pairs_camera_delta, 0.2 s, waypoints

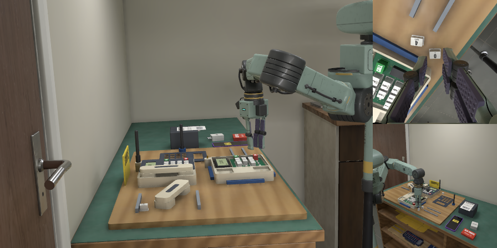R 230 65 1592, 5 98 18, 85 -14 52, 24. Base. Camera 436, -5 -98 -18

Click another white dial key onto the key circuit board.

position x=+0 y=+1 z=+0 rotation rx=+0.4 ry=-0.7 rz=+0.0
